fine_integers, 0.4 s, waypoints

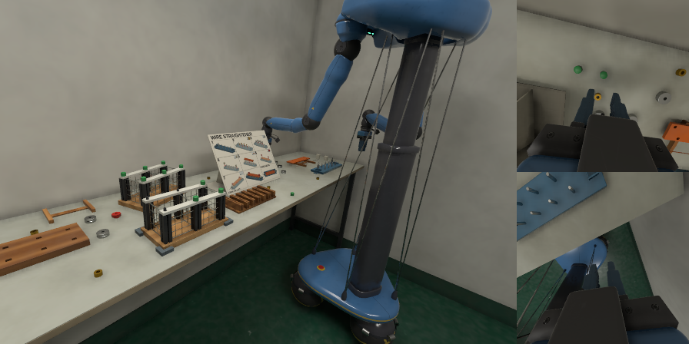R 319 -215 165, 1 0 -100, 25 -97 0, 19. L 525 418 83, 12 7 -99, 52 -85 1, 32. Base. Camera -903 969 439, 89 -33 -30, -33 -94 7
31862,-21520,16456,31121,3993,101,1910,52457,41761,8253,-29852,-8425,-2161,3176,0,0,0

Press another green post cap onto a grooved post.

31864,-21531,16443,31120,3993,93,1910,54860,43607,6796,-29825,-8071,-2331,3176,-13,9,1
